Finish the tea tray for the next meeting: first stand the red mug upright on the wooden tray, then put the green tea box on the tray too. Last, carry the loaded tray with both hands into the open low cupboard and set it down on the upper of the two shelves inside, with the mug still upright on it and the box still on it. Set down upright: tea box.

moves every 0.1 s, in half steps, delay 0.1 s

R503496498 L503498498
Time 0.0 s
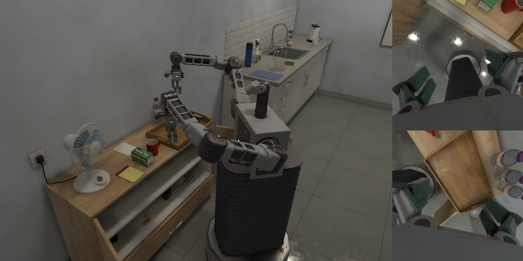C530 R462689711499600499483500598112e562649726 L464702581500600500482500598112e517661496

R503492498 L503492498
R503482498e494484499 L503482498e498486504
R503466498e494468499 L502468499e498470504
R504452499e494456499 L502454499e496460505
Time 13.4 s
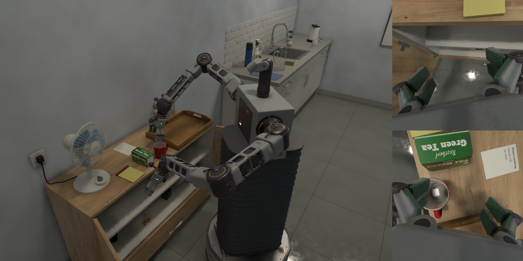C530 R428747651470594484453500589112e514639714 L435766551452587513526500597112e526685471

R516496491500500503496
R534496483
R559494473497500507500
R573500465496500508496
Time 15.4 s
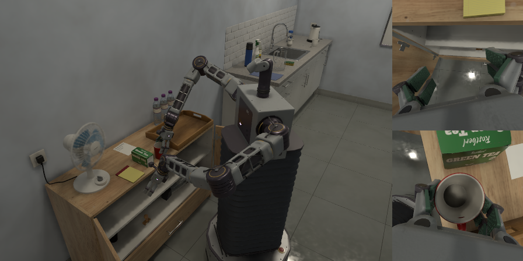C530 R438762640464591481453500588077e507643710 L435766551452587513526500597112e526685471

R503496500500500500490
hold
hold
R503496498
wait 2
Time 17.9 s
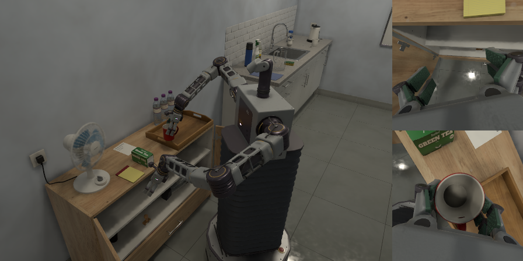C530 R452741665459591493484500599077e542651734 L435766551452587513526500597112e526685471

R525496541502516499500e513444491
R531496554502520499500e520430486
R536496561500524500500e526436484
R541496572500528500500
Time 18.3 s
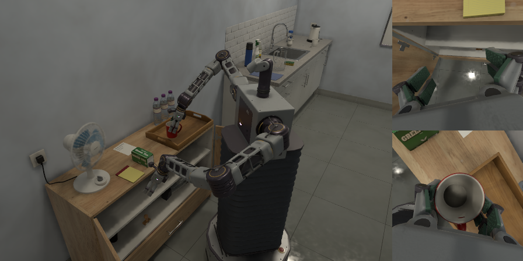C530 R457742674459591498497500600077e546640733 L435766551452587513526500597112e526685471

R550496585503532500500
R554496594503536500500
R553498595500538500500
R553498595500538500500
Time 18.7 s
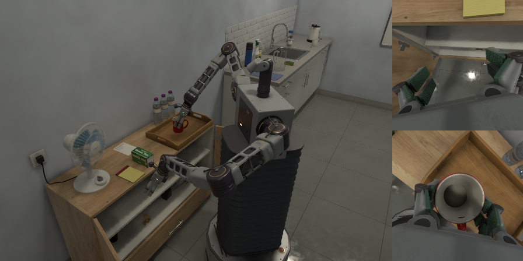C530 R467742693460591508521500598077e556625728 L435766551452587513526500597112e526685471

R553498595502536499500
R554502594502534499500
R553510592502530499500
R551524589502522499500
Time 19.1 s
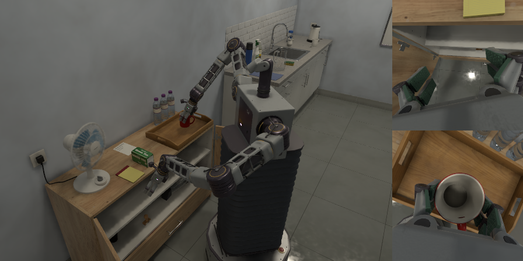C530 R478743713464591518546501589077e565617725 L435766551452587513526500597112e526685471

R547538584502514499500
R542548573
R536552558
R524548537
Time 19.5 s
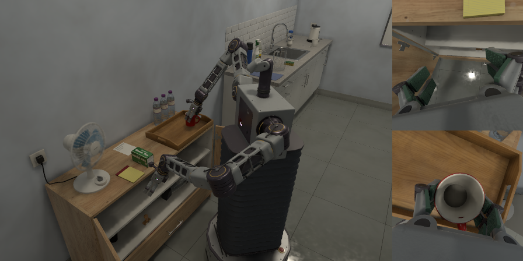C530 R487753731466591521553500585077e568618725 L435766551452587513526500597112e526685471

R512536516
R506520501
hold
R505498497
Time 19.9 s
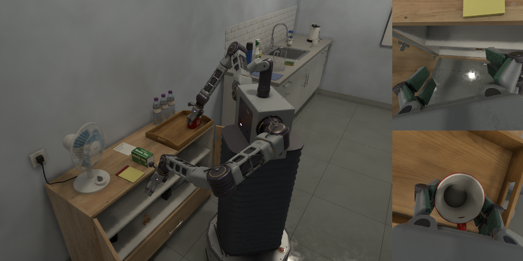C530 R489760735466591522553500585077e567624729 L435766551452587513526500597112e526685471

R503498498500500500500
hold
R503498498500500500531
R503500498
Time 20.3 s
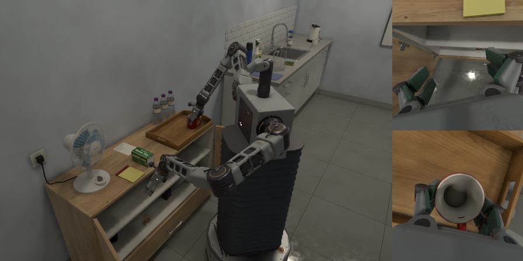C530 R489760735466591522553500585077e567625729 L435766551452587513526500597112e526685471

hold
hold
hold
R507486495
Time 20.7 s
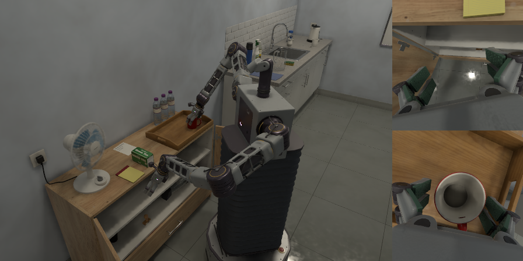C530 R489761734466591522553500585108e567625730 L435766551452587513526500597112e526685471

R514468492
R522444482
R531422471e520424449
R516424450e511434450
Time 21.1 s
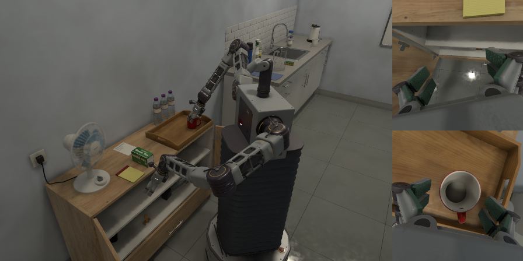C530 R492753732466591522553500585108e570619726 L435766551452587513526500597112e526685471

R486444424e497470475
R462470409500502500500e479508505
R448486407
R443494406
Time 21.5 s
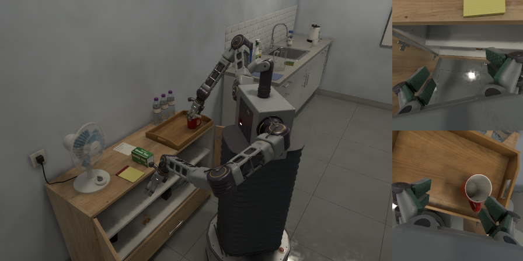C530 R488743716466591523554499584108e571611720 L435766551452587513526500597112e526685471

R443494403
R447492405 L503496498
R449492411
R454494422e442584532
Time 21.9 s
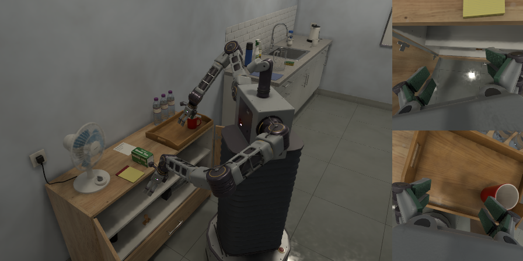C530 R476742696466591522554500584108e561623728 L435766551452587513526500597112e526685471

R462496436500500500500e447582525
R469496449
R472496451
R476496456498498501504
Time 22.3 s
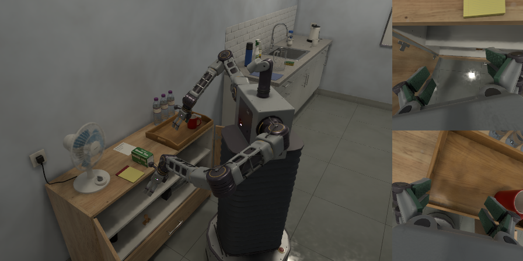C530 R467742683467592523555499584108e550640734 L435766551452587513526500597112e526685471

R481498467
R487498475e486582508
R490498483e495590506
R491496484
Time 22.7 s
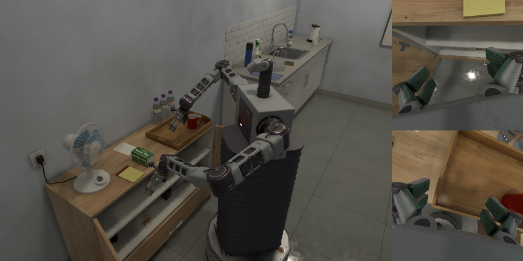C530 R463742677467592522555500584112e546658737 L435766551452587513526500597112e526685471

R489496481
R492498481500502500500
R491498480
R491498480500500500500
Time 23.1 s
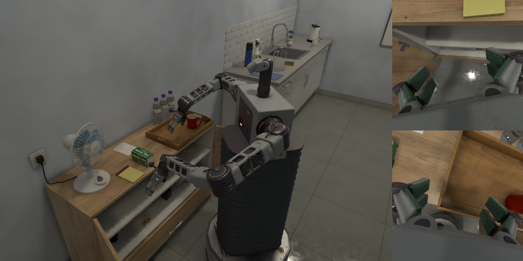C530 R460742673467592522555500583112e546679736 L435766551452587513526500597112e526685471

R492498479
R487498475
R475498461500500500500
R466500448499500498500
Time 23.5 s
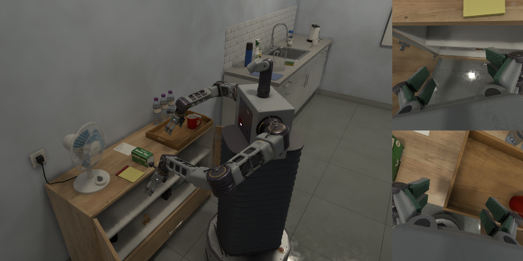C530 R457742668468592522555500583112e543693732 L435766551452587513526500597112e526685471

R461500442
R454502432499500498500
R448502424
R443504416499500498500
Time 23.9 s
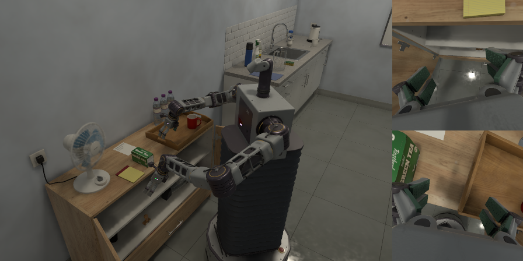C530 R447744655470593521555500583112e531710719 L435766551452587513526500597112e526685471

R438506412497502500500
R435508411496502498500e428522409
R436508413
R438508416496500498500
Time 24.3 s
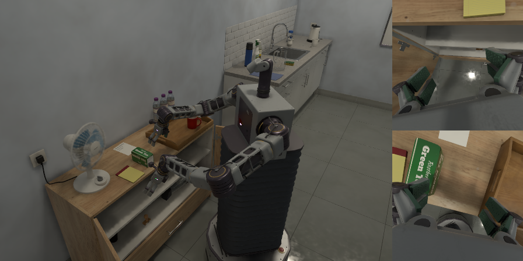C530 R433746637473594519556499583112e516718700 L435766551452587513526500597112e526685471

R441508420496500498500
R453506438
R471502459498500501500
R487500482
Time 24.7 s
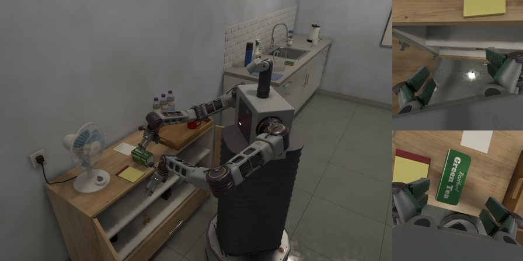C530 R421748621475595518556499583112e504718682 L435766551452587513526500597112e526685471

hold
hold
hold
hold
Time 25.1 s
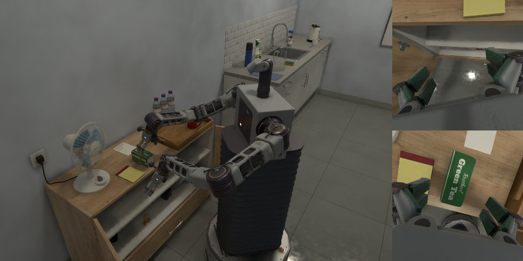C530 R420748620474595518556500583112e503718680 L435766551452587513526500597112e526685471

hold
R500498503
hold
hold
hold
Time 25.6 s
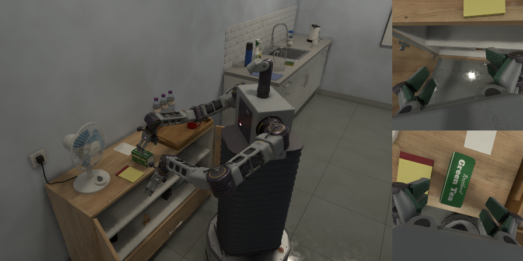C530 R420748620474595518556500583112e503718680 L435766551452587513526500597112e526685471

R495514503500502500483
R487532506
R480550509500502500500
R475556513500502500500
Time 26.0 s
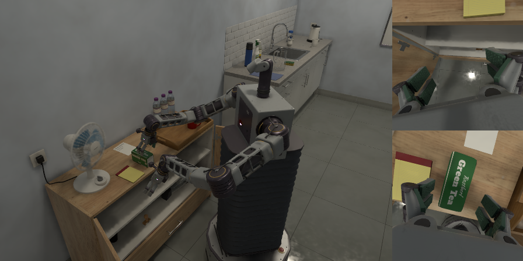C530 R417753621475595518557500582095e503719679 L435766551452587513526500597112e526685471

R479548512
R486534508498502501500
R494516502
hold
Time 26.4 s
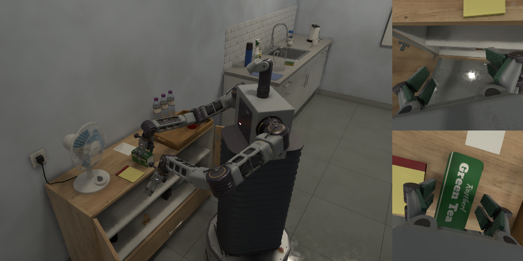C530 R413763624475595518558500581095e504720678 L435766551452587513526500597112e526685471

hold
R503496500501500502460
R503496500501500502460
R502496499500500500460
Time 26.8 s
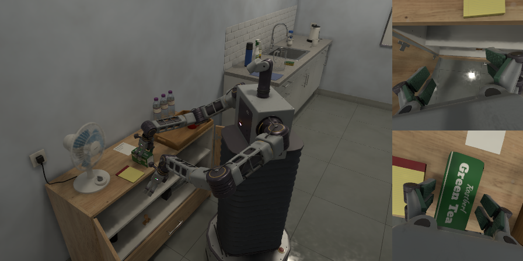C530 R413763624475595518558500581092e504721678 L435766551452587513526500597112e526685471

R502496499500500500460
R503496500500500500460
R503498500500500500490
R503498500500500500490
R503498500500500500490
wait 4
R503480500e490488500
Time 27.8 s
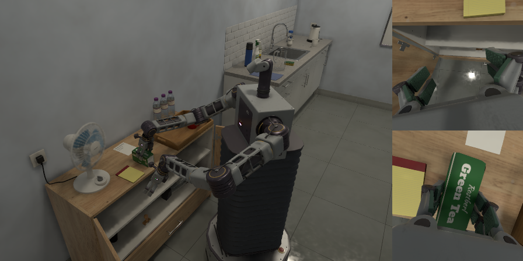C530 R413763624475595518558500581064e504721678 L435766551452587513526500597112e526685471

R504456502
R502424503
R509408509
R524412530
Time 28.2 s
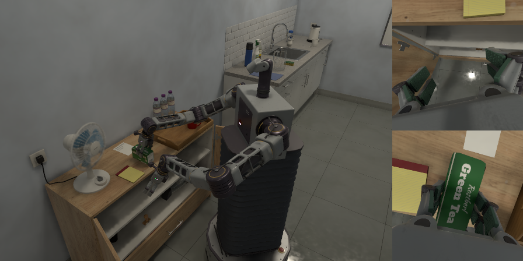C530 R413756624475595518558500581064e503718679 L435766551452587513526500597112e526685471

R540432557
R553466578
R558488589
R562502594e556494586
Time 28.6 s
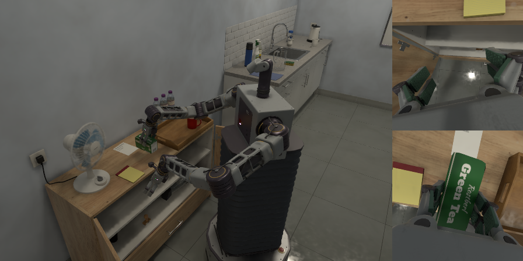C530 R420742634474595518558501581064e506716690 L435766551452587513526500597112e526685471

R562502594
R560500592500498497500
R562500591
R562502591
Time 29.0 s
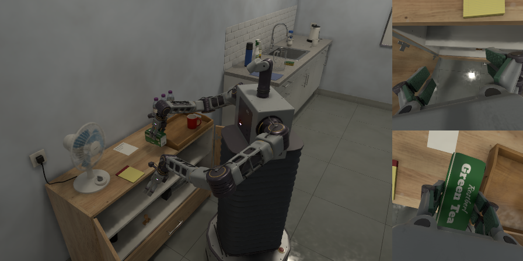C530 R431742651474595518558501581064e520713709 L435766551452587513526500597112e526685471

R560502588
R550500575
R543498560
R537498552
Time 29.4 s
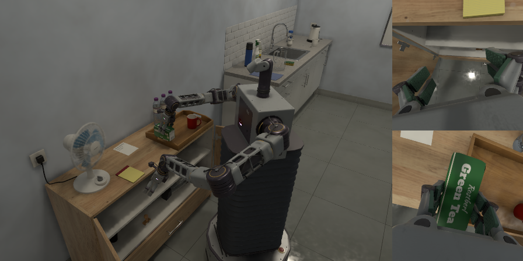C530 R445743672474595517557500582064e536703725 L435766551452587513526500597112e526685471

R530498542
R522498531
R516500518
R513500515e508470511
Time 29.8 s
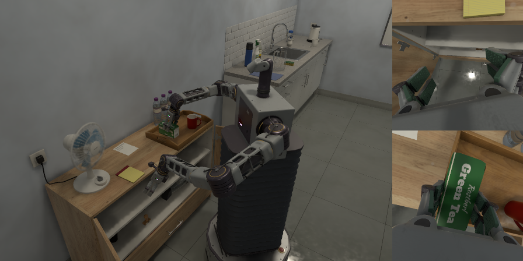C530 R451744681475595518557500582064e545691733 L435766551452587513526500597112e526685471

R513498515e506458513
R513498515e506452513
R513498515e504436512
R514500517
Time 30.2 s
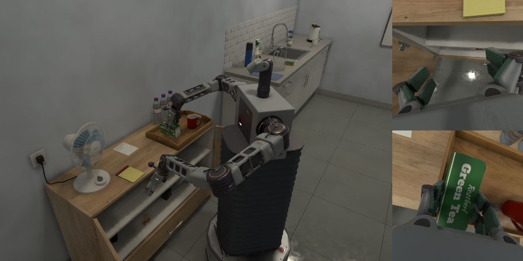C530 R453744684475595518558500582064e547681736 L435766551452587513526500597112e526685471

R514498517
R515496514
R515496511
R515496514
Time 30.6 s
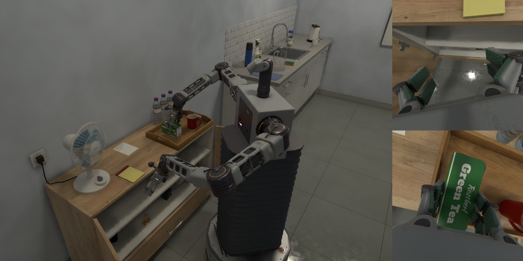C530 R455745687475595518557500582064e545659737 L435766551452587513526500597112e526685471

R521506527
R531520544
R539532555
R540542557e514472495
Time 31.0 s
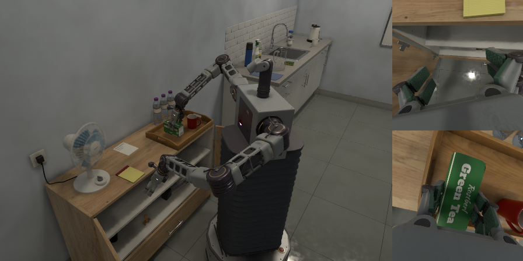C530 R459748693474595518557500582064e547646735 L435766551452587513526500597112e526685471

R537550552
R526546533
R512536514
R504518502
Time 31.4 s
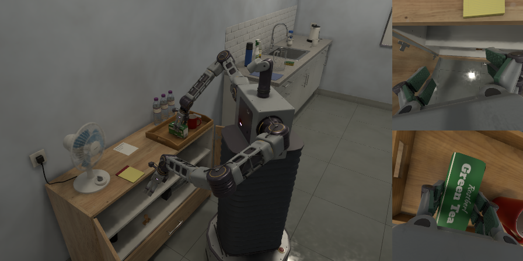C530 R465758703475595517557500582064e549641734 L435766551452587513526500597112e526685471

R504506499
hold
hold
R506506498499502498527
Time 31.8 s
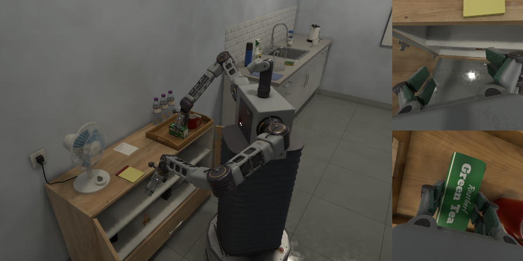C530 R466760704474595518557500582064e549642734 L435766551452587513526500597112e526685471

hold
hold
hold
hold
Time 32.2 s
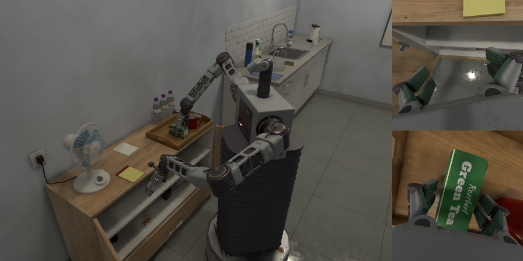C530 R466762704475595517558500582091e549643734 L435766551452587513526500597112e526685471

hold
R503490498
R506474498
R509450496499500498500
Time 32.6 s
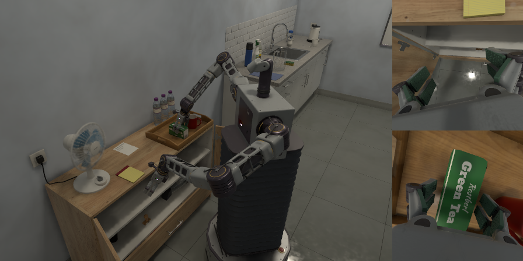C530 R466761704475595517558500582092e549643734 L435766551452587513526500597112e526685471

R514424492498498497500
R518404487497498495460
R520394486497500492460
R520394486497500492460
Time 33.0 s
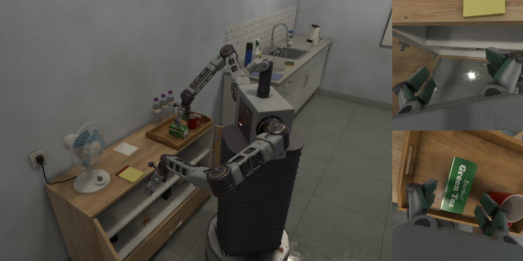C530 R469744702477596516557500582088e554630731 L435766551452587513526500597112e526685471

R518398487494500492469
R516412491494500492500
R513436494
R508462494498500497500
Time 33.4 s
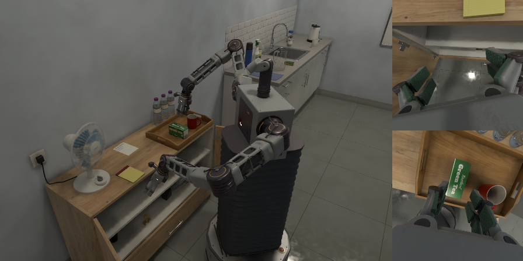C530 R472725700482597513557500582050e564620726 L435766551452587513526500597112e526685471

R504482495
R503492498
R503496498
hold
hold
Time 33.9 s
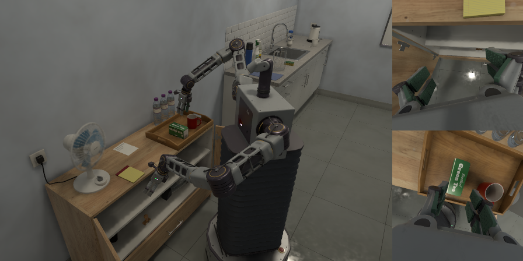C530 R472722699483598512557500582050e567619726 L435766551452587513526500597112e526685471

hold
R503496498
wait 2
R503496498
hold
R502496496
R498496494500498500500
R495496489499496498500e484504502
R492498486497494500500
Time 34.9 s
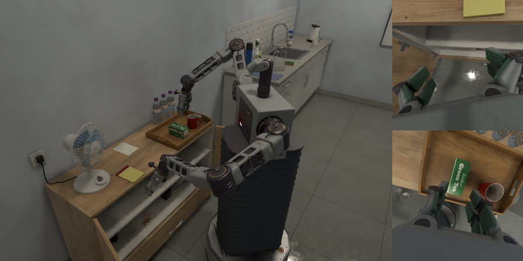C530 R472722699483598512557500582050e566619726 L435766551452587513526500597112e526685471

R490498485497494500500
R487496482497492500500
R485498479496492501500
R483498476493492500500
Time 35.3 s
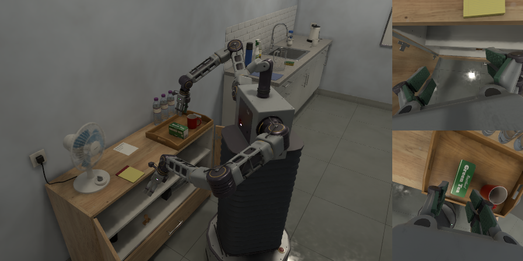C530 R470722696483598509553501585050e564621727 L435766551452587513526500597112e526686471

R483498473493490500500e473522510
R479496471493488500500e470522509
R478496469493488500500e470528509
R478496466492488499500e469534512
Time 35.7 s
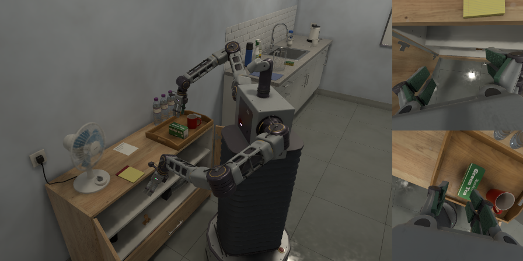C530 R465722690483598503546505589050e559625729 L435766551452587513526500597112e526685471

R477494465490486500500e469538512
R476492463488486501500e470540514
R476494463486486500500e469546512
R476492463486488500500
